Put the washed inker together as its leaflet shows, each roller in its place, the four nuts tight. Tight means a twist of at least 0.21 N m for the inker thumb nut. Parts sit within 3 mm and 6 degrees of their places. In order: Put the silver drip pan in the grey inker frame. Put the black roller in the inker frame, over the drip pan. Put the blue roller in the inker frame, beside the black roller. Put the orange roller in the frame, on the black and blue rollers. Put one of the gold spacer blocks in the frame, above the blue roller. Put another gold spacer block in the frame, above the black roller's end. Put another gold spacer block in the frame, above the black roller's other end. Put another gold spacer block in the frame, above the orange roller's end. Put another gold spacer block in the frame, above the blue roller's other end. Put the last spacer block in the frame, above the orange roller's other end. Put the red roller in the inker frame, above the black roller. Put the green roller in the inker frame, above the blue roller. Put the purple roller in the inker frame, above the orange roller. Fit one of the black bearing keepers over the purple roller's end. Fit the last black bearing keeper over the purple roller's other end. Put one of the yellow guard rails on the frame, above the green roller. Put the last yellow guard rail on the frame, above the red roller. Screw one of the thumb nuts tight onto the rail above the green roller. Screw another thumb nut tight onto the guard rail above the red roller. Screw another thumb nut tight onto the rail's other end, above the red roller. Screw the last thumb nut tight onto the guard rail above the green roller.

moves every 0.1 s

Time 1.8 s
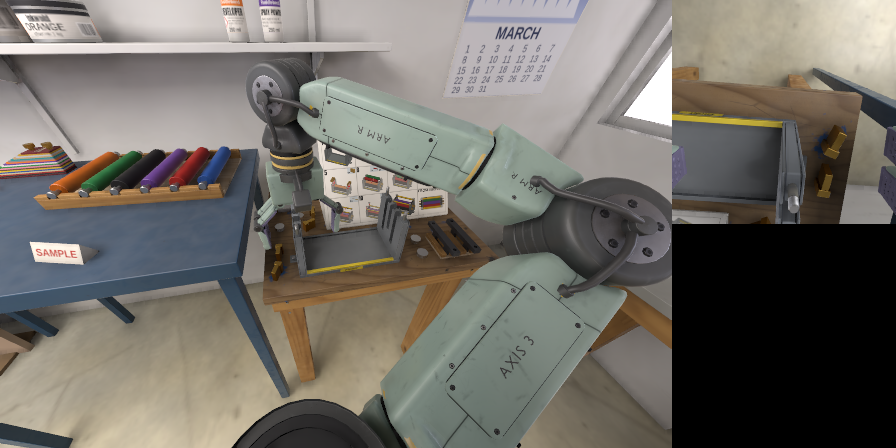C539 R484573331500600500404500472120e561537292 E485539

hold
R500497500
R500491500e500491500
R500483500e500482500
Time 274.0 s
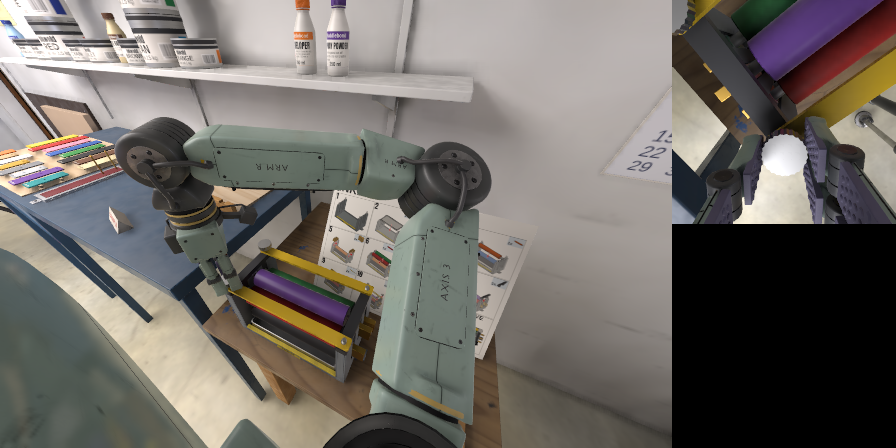C539 R448587317500600500546500411028e537539320 E532539

R500500500500496499510
R501500500500490499508
R500499500500471500500e497516509
R500500500500452500500
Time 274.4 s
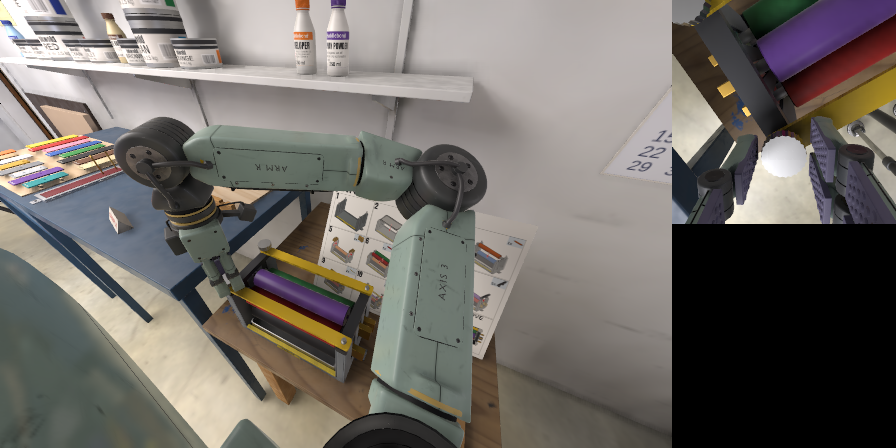C539 R448586317500600500563500422036e536542322 E532539

R500501500500443500500
R500500500500443500500e496514507
R500500500500442500500e497509504
R500500500500441500500e499503501
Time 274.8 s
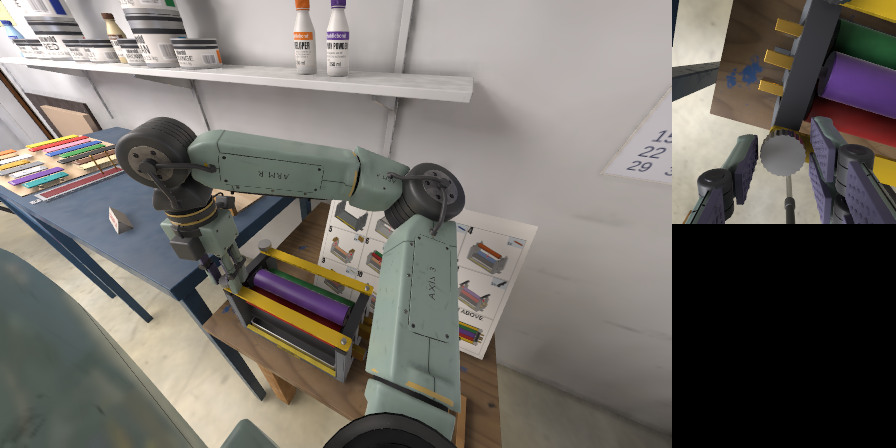C539 R448586317500600500600500495036e535549326 E532539

R500500501500441500500e501498499
R500500501500442500500e500500500
R500500500500442500500e500499500
R500500500500440500500e499502501
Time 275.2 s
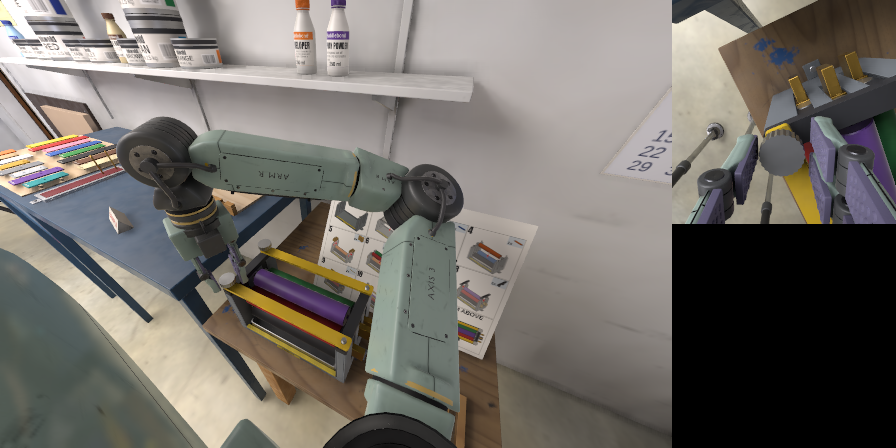C539 R448587317500600500568500573036e535549326 E532539

R500500500500441500500e499502501
R499500500500442500500e501498499
R499500500500442500500e500499500
R500500500500441500500e500500500
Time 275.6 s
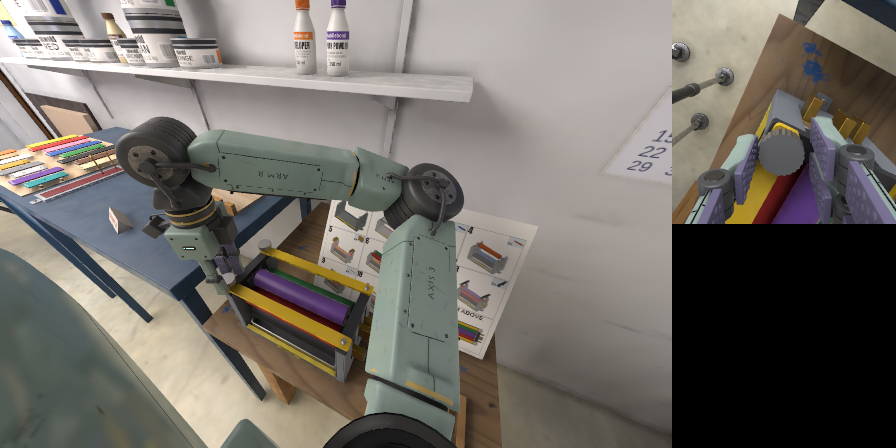C539 R448587317500600500487500599036e534549326 E532539

R500500500500442500500e501496498
R500500500500442500500e500500500
R500500500500441500500e500500500
R500500500500441500500e499502501
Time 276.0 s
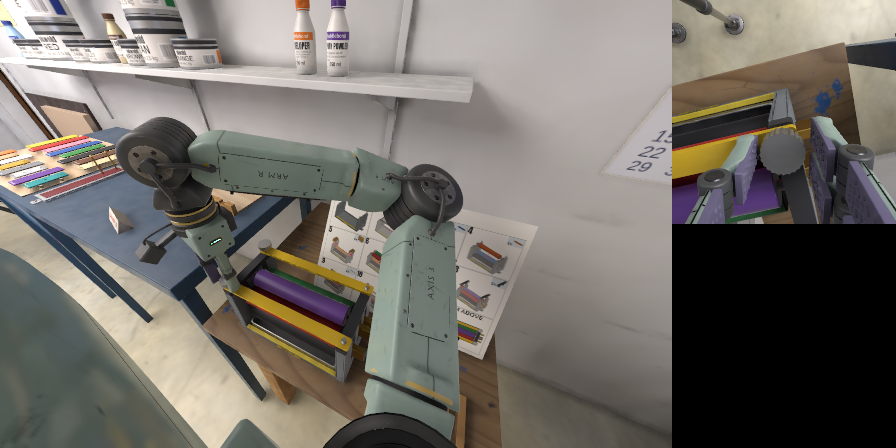C539 R448587317500600500416500555036e534549326 E532539

R500500500500442500500e498502501
R500500500500442500500e501498499
R500500500500441500500e500500500
R500500499500442500500e500500500
